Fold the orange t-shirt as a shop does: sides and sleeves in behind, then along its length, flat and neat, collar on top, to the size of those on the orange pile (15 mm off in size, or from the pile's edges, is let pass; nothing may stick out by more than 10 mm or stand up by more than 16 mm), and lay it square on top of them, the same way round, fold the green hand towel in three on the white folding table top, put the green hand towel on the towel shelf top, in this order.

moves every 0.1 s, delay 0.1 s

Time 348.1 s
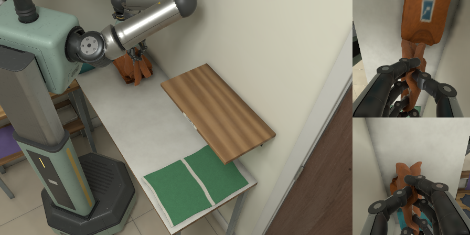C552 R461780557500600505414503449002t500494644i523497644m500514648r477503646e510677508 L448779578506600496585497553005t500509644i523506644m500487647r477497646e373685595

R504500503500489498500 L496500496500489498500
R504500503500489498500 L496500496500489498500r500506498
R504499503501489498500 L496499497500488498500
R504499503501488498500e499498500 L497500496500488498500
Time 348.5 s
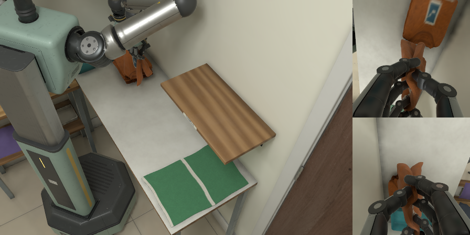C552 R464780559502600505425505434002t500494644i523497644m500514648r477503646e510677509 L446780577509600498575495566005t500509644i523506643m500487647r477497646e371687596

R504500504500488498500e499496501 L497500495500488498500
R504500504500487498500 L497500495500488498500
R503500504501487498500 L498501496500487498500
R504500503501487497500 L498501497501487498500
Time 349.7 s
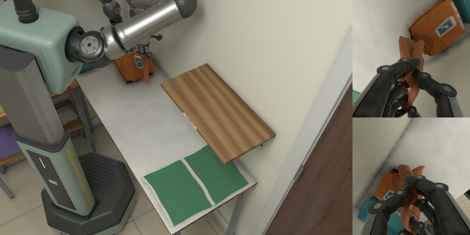C552 R470782565507599508473510404002t500494644i523497644m500514648r477502645e510679510 L446782572517598505527490596005t500509644i523506643m500487647r477497646e370689598

R504503505499487498500 L502503493499487498500
R503503505499487497500 L502504493498487498500
R502503505499487497500 L502504493499487498500
R501503505499488498500 L502504493499488498500
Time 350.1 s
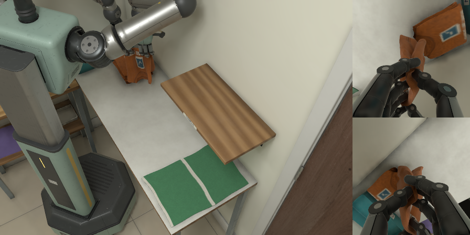C552 R473784568509599508496508400002t500495644i523497644m500514648r477502645e510679512 L448784569519598507504492600005t500509644i523506643m500487647r477498646e372692597

R501504505499488498500 L502504492499488497500
R502505505499488498500 L502504493499488497500
R502505505500488498500 L502505493499488498500
R501504504500489498500e501509504 L502505493499489498500
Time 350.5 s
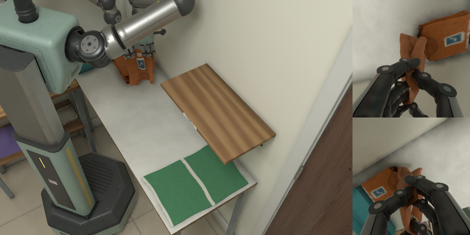C552 R474786570510599508515506401001t500495644i523497644m500514648r477502645e509680515 L449786567521597509485494599005t500509644i523506643m500487647r477498646e374695596

R501504503499489498500e500510506 L502505494499489498500
R501506503499490498500 L502506494499490499500
R500507504499490498500 L502507495499490499500
R499508503499491498500 L502508496499491498500
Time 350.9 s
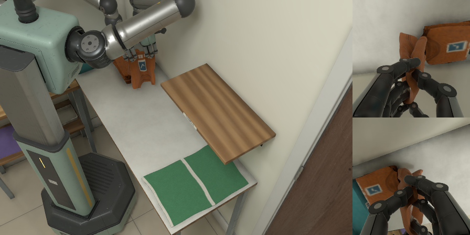C552 R475788572511599508530505405001t500495644i523497644m500514648r477502645e509683517 L451788565521597511470496595005t500509644i523506643m500487647r477498646e377698594

R499509503499491498500 L502509496499491498500
R500509503499492498500 L502509496499492498500
R500509502499492499500 L502509495499492499500
R499508502499493499500 L502508496499493499500
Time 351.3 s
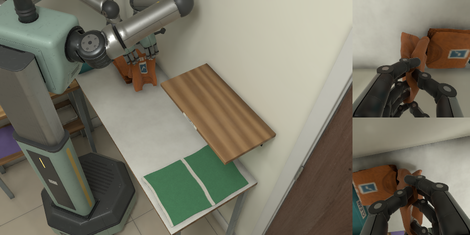C552 R476793574513599508544502410001t500495644i523497644m500514648r477502645e508685520 L453793563522597512456499590005t500509644i523506643m500487647r477498646e379702593

R499506501500494499500e499508505 L502507497500494499500
R499503501500497499500e501507502 L500504498500497499500
hold
hold
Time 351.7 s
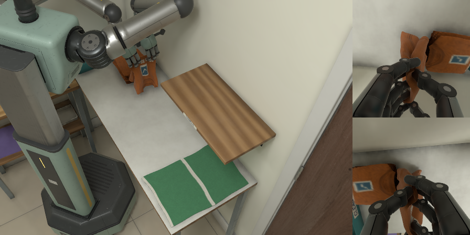C552 R476796575513599508551500414001t500495644i523497644m500514648r477502645e508687521 L454796561522597513449500586005t500509644i523506643m500487647r477498646e381705592

R498499499
hold
hold
R498499500
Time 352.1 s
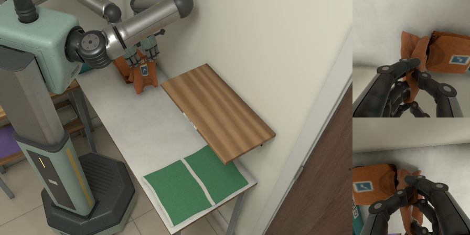C552 R476796575513599508551500414001t500495644i523497644m500514648r477502645e508687522 L454796562522597513449500586005t500509644i523506643m500487647r477498646e381705592

R497499500 L498498500
hold
hold
hold
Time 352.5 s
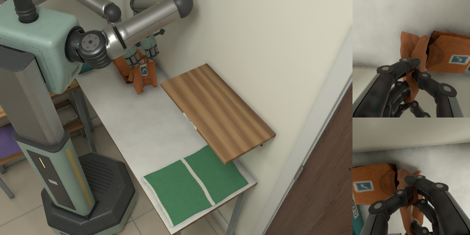C552 R475796575513599508551500414001t500495644i523497644m500514648r477502645e508687522 L454796562522597513449500586005t500509644i523506643m500487647r477498646e380705592

hold
hold
hold
L498499499
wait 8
R500499503500500499500 L499500503501499499500
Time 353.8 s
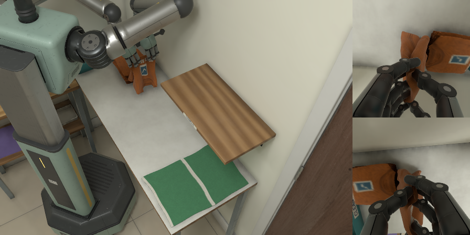C552 R475796575513599508551500414001t500495644i523497644m500514648r477502645e508687522 L454796562522597513449500586005t500509644i523506643m500487647r477498646e380705592

R500499506501500498500 L500500507501499498500
R499500508502500497500 L499500509501500497500
R499500510502500497500 L498500509502500497500
R497500511501500498500 L496500510502500498500e495497504
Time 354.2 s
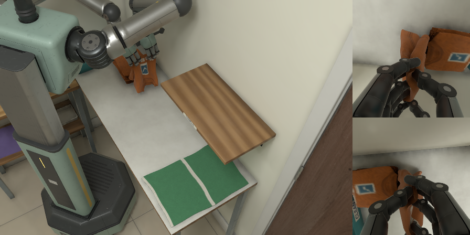C552 R476796578516598510551500414001t500495644i523497644m500514648r477501645e507687524 L454796565525596515449500586005t500509644i523506643m500487647r477498646e379705593

R495500510501500498500 L495500510501500498500
R493500510 L493500511
R492500512501500499500 L491500512
R491500513 L491500512501500499500
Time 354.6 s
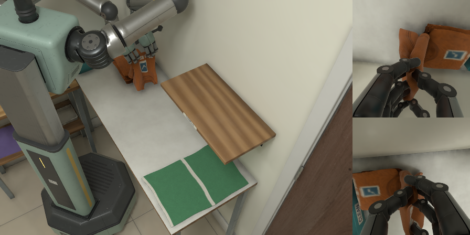C552 R474797582518598511551500414001t500495644i523497644m500514648r477501645e504687529 L453797569527595516448500586005t500509644i523506643m500487647r477498646e375704596

R491499512501500499500 L491500512
R491499511 L491499512
R492499512 L491499512
R492499511 L491499511
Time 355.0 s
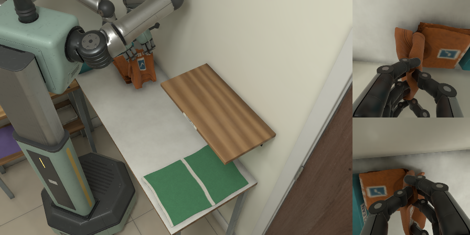C552 R471797588519597512551500414001t500495644i523497644m500514648r477501645e501687534 L449797576528595516449500586005t500509644i523506643m500487647r477498646e371704599

R492499510 L491499510
R493499509 L492499509
R493498509 L493499509
R494499508 L494499508
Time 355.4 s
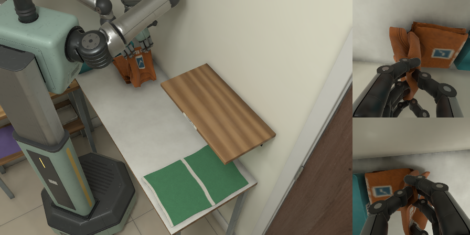C552 R468797593519597512551500414001t500495644i523497644m500514648r477501645e497688538 L446797580528595516448500586005t500509644i523506643m500487647r477498646e366704602

R495499506 L495499506
R496499503 L496499503
hold
hold
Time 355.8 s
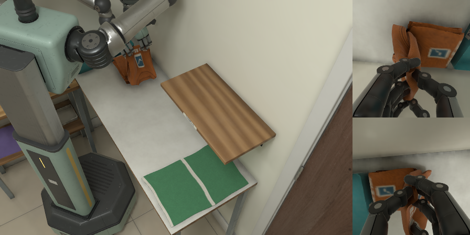C552 R466797596519597512551500414001t500495644i523497644m500514648r477501645e495688541 L445797583528595516449500586005t500509644i523506643m500487647r477498646e364704604

hold
hold
hold
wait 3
R498499502 L498499501
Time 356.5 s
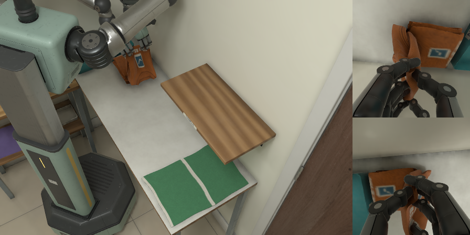C552 R466797596519597512551500414001t500495644i523497644m500514648r477501645e495688541 L445797583528595516448500586005t500509644i523506643m500487647r477498646e364704604

R497500504500500499500 L496500504500500499500
R496501506 L495501507
R495501508500500499500 L494502508500500499500
R494501508500500499500 L494502508501500499500
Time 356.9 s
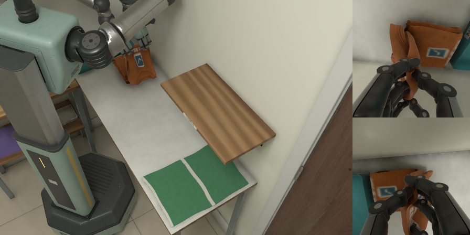C552 R466798598520597512551500414001t500495644i523497644m500514648r477501645e494688542 L444797585529594516449501586005t500509644i523506643m500487647r477498646e362704605

R495502508 L494502508
R495503508500500499500 L495502508500500499500
R494503508500500498500 L494503508500500498500
R493503509 L493503509
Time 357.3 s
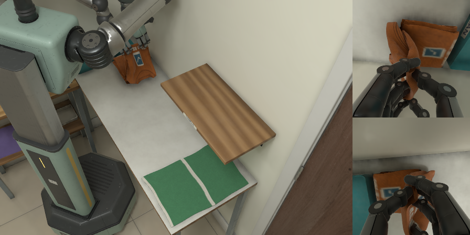C552 R464799602521597511551499414001t500495644i523497644m500514648r477501645e491690546 L442799589530594517449501586005t500509644i523506643m500487647r477498646e359705606

R493504509501500499500 L493503510
R493504509501500499500 L493504509500500499500e491502504
R494505508500500499500 L493505508500500498500e489503505
R494505508499500499500 L493505508e489504504
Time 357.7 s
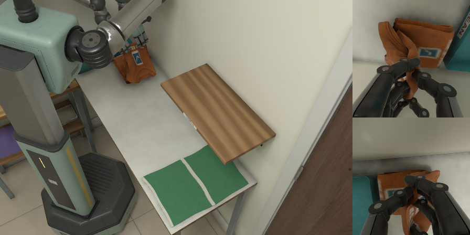C552 R462801606523597512551498414001t500495644i523497644m500514648r477501645e486691550 L440801593531594517449502586005t500509644i523506643m500487647r477498646e354706608

R494506508 L493506508499500499500e490505504
R494506508499500499500 L494506508e492503503
R495506507 L493507507499500499500e490505504
R495507507499500499500 L494507507
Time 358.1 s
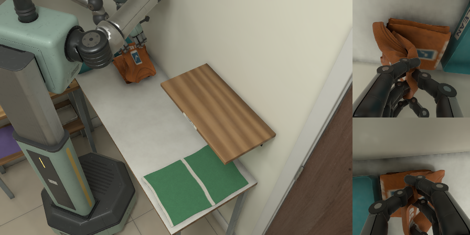C552 R459804610524597510551496414001t500495644i523497644m500514648r477501645e482694554 L437804597533593515449504586005t500509644i523506643m500487647r477498646e350708609

R495507507 L494506507499500500500
R495506506 L495506507
R495506505500501499500 L495507506499500499500
R496506505 L496506504
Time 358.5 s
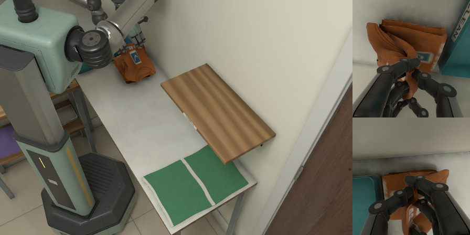C552 R457807613525596509551495414001t500495644i523497644m500514648r477501645e478696557 L435807600533593514449505586005t500509644i523506643m500487647r477498646e347710610

R496506505499500499500 L496505504
R497505503 L496505504500500499500
R498504502 L496504503
R498502501 L498502501m500509497
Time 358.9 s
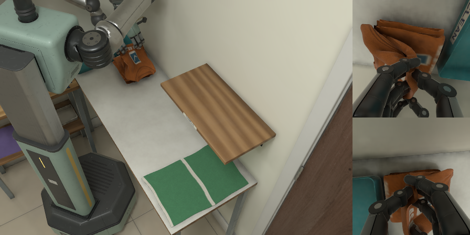C552 R456810615526596507551493414001t500495644i523497644m500514648r477501645e474699560 L434810602534593513449507586005t500509644i523506643m500487647r477498646e344712611

R499500500
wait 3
L499499499
hold
R500499499
hold
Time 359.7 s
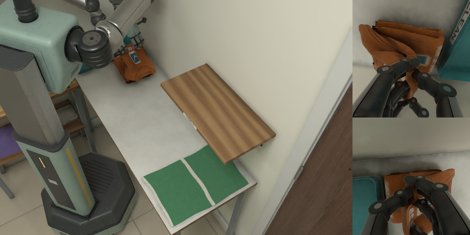C552 R456811616526596508551493414001t500495644i523497644m500514648r477501645e473700560 L434811603534593513449507586005t500509644i523506643m500487647r477498646e343712611

hold
R501494497 L501495497
R503490494500500501500 L502490494500500501500
R504487493e506488495 L503486492
R504486491501500501500e508489494 L504485491501500501500
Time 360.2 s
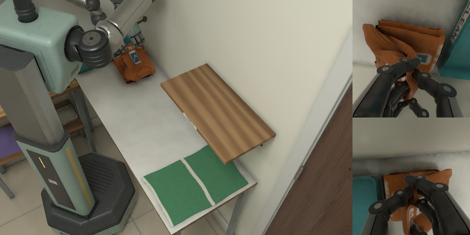C552 R456808614525597508551494414001t500495644i523497644m500514648r477501645e475698559 L435808601534593513449506586005t500509644i523506643m500487647r477498646e344711611

R503484491501500501500e511491492 L504484491501500502500
R504484490501500502500e512491491 L503483490
R504482490 L504482489501499502500
R504481489500500502500 L504481489501499502500
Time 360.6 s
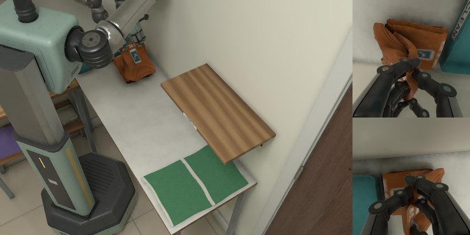C552 R458802611523597509551496414001t500495644i523497644m500514648r477501645e480693555 L436801598532594514449504586005t500509644i523506643m500487647r477498646e348707610

R504480488500500503500 L505479487500500502500
R504479486500500503500 L504478486500500503500
R504478486500500503500 L503478485500500503500
R503478486499500503500 L502478486499500503500
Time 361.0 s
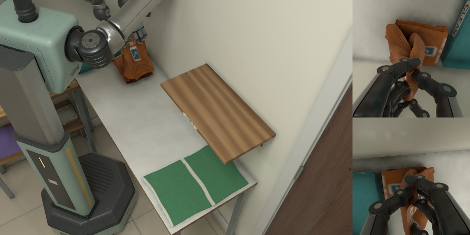C552 R460793606519598510551499414001t500495644i523497644m500514648r477501645e486687549 L438793592528595515449502586005t500509644i523506643m500487647r477498646e353702608

R501479487499500503500 L501479487499500504500e511485494
R497481489499500504500 L498480489499500504500e509483494
R493482488498500505500 L494481488498499505500e506484495
R489482487496500506500 L489482486496500506500e505481494
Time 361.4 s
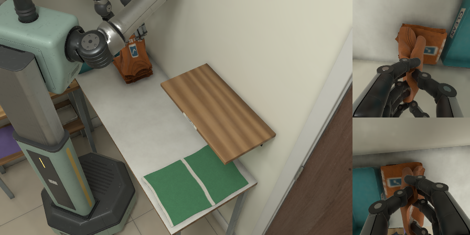C552 R460784600513599508551501414001t500495644i523497644m500514648r477501645e492682542 L438784587523597513449500586005t500509644i523506643m500487647r477498646e357695606

R485484486495500506500 L485484486496500507500e502477494
R482488486496500506500 L483488486496500506500e500476494
R481493487497500505500 L482493487496500505500e498480495
R483497489497499504500 L482497488497500505500e497489498
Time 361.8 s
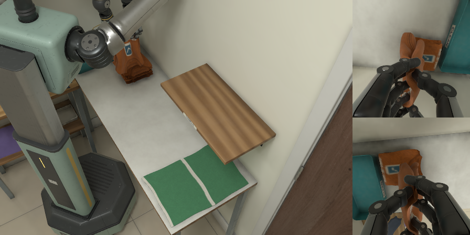C552 R454778595504600503551500414001t500495644i523497644m500514648r477502645e494680539 L432779582513599508448500586005t500509644i523506643m500487647r477498646e358685603

R483500490497499504500 L483499490497500504500e496498501
R483501491498500504500 L484500490498500503500e495500502
R484502491498500503500 L484502490498500503500
R485501490498500502500 L485502490498500503500
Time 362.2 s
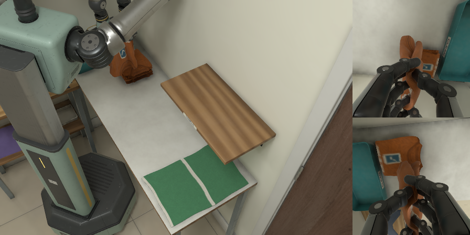C552 R447779591499600499552500414001t500495644i523497644m500514648r477502645e494681539 L425779577508600505449500586005t500509644i523506643m500487647r477498646e356682603

R487502491499500502500 L487502492e497498501
R489503493499500502500 L488503493499500502500e498496500
R493501495 L493502495e500497499
hold
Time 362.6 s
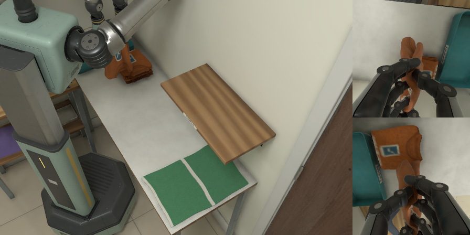C552 R442780587496600497552500414001t500495644i523497644m500514648r477502645e494682540 L419780574504600503448500586005t500509644i523506643m500487647r477498646e355681603

hold
hold
hold
hold
B496500500
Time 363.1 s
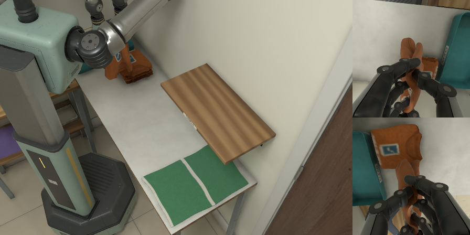C552 R441780587496600497552500414001t500495644i523497644m500514648r477502645e494682540 L420780574504600502448500586005t500509644i523506643m500487647r477498646e355681603

B483500500
B467500500
B456500500
B453500500
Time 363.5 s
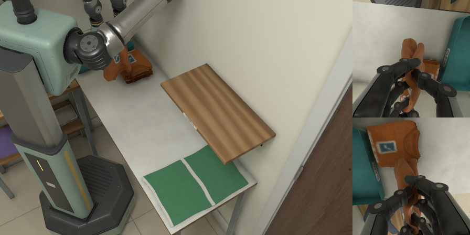C552 R439781582496600497552499414001t500495644i523497644m500514648r477502645e491682533 L418781569504600502448501586005t500509644i523506643m500487647r477498646e353681596

B457500500
B471500500
hold
hold
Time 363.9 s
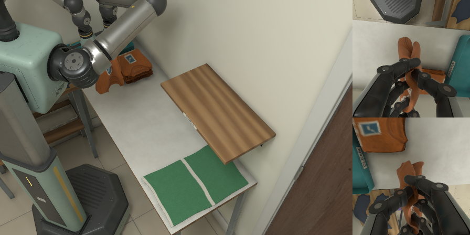C552 R432779562496600498552501414001t500495644i523497644m500514648r477502645e485682517 L410779549505600503449499586005t500509644i523506643m500487647r477498646e346681580

L501502506
hold
hold
hold
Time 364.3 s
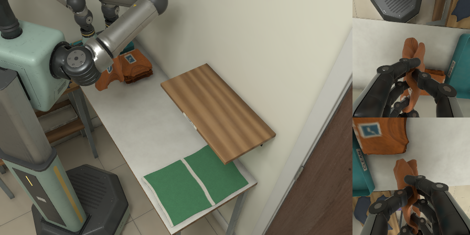C552 R433781566496600497552499414001t500495644i523497644m500514648r477502645e485682517 L411781553504600502448501586005t500509644i523506643m500487647r477498646e346681580

R498498497
hold
hold
hold
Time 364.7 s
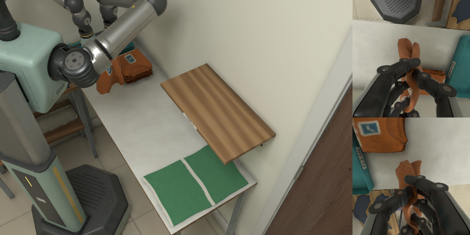C552 R432780564496600498552500414001t500495644i523497644m500514648r477502645e485682517 L410780551504600503449500586005t500509644i523506643m500487647r477498646e346681580

hold
hold
hold
hold
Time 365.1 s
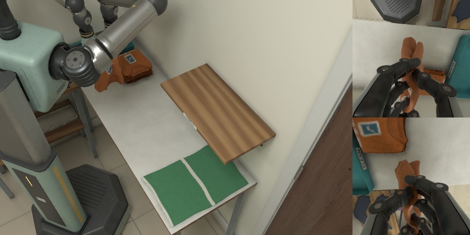C552 R432780564496600497552500414001t500495644i523497644m500514648r477502645e485682517 L410780551504600502448500586005t500509644i523506643m500487647r477498646e346681580

hold
hold
R500501497 L500501497501500500500
R501503495501500501500 L501503495
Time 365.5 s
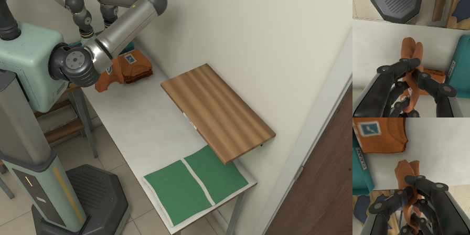C552 R432780564496600497552500414001t500495644i523497644m500514648r477502645e485682517 L411780551504600502448500586005t500509644i523506643m500487647r477498646e346681580

R502505494502500501500 L502505494501500501500
R502506494502500501500 L502506493502500501500
R502506494502500501500 L502507493502500501500
R502507494502500501500 L502508494502500501500
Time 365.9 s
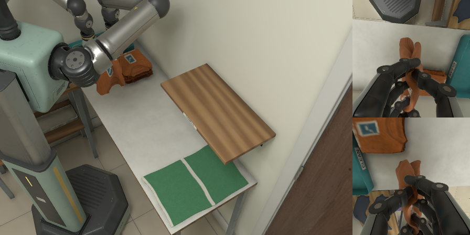C552 R433782562495600499552502414001t500495644i523497644m500514648r477502645e487684515 L412782549503600505449498586005t500509644i523506643m500487647r477498646e350682579

R502508494502500501500 L502508494502500501500
R502509494502500502500 L502509494502500501500
R502509494503500502500 L502510494503499501500
R501510495503500502500 L501510495503499501500
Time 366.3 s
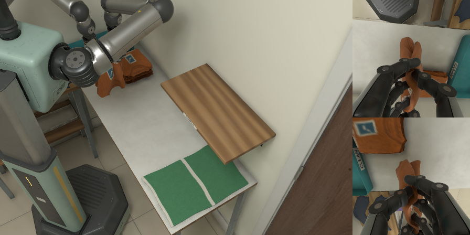C552 R435786560492600502552506414001t500495644i523497644m500514648r477502645e491687512 L413786547501600507449494586005t500509644i523506643m500487647r477498646e355684577

R500511496503500502500 L501511496503500502500
R500512497503500501500 L500512497503500502500
R501512498503500502500 L500513497503500502500
R500513497503500502500 L500514497504500502500
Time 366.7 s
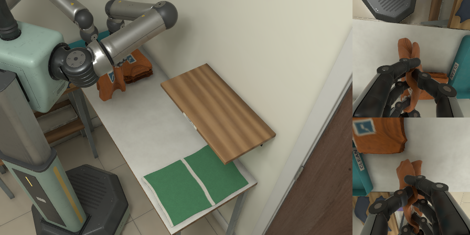C552 R436791559490599507551511415001t500495644i523497644m500514648r477502645e494691509 L414791546499599512449489585005t500509644i523506643m500487647r477498646e361687574

R500513497504500502500 L499513497504500502500
R499512498504501502500 L499512498503500502500
R498510501504501502500 L498510501504500502500
R496508504504500503500 L496509504505500502500
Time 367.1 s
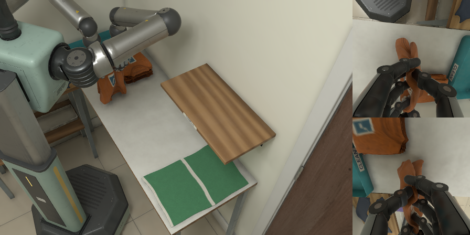C552 R436797558487598512550517415001t500495644i523497644m500514648r477502645e497696506 L414797545496598517449483584005t500509644i523506643m500487647r477498646e367690571

R494507508505500503500 L493508507505499503500
R493507511505500503500 L492507510505499503500
R492506511505500503500 L492506510504500502500
R492504511505500503500 L491506510504500502500
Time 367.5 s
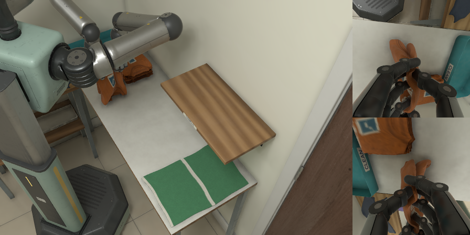C552 R434801561483597518549525417001t500495644i523497644m500514648r477502645e498700505 L412801548491597524449475582005t500509644i523506643m500487647r477498646e370692568

R492504509504500502500e499504503 L491505510504500503500e504499496
R493503509504500502500 L493503509504500503500
R493502509504500502500 L494502508504500502500
R493502508503500502500 L493503508504500502500
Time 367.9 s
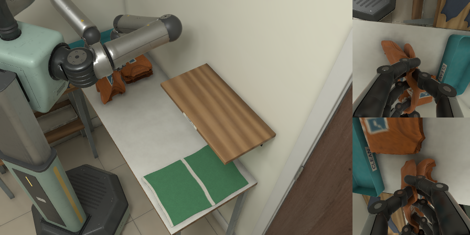C552 R431804566479595524548532418001t500495644i523497644m500514648r477502645e498702506 L409804553488595530451468581005t500509644i523506643m500487647r477498646e372692567

R493502508503500502500 L493502508503500502500
R494501508503500502500 L493501508503500501500
R494501507503500502500 L494501507503500501500
R494501506503500501500 L494501506502500501500
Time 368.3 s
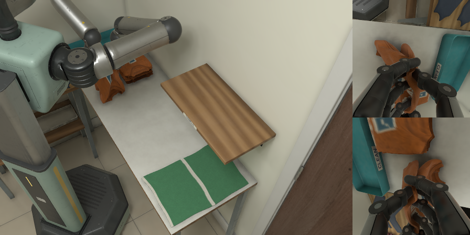C552 R429805570477593528547536420001t500495644i523497644m500514648r477502645e498704507 L407805557486593534452463579005t500509644i523506643m500487647r477499646e372692566

R495500505503500501500 L495501505502499501500
R495499505 L495500505502499501500
R497499503501501501500
hold
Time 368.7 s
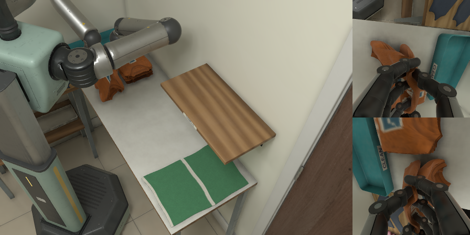C552 R427805573475591532547540421001t500495644i523497644m500514648r477502645e497706507 L405805560484591537452460578005t500509644i523506643m500487647r477499646e373693566

hold
hold
hold
hold
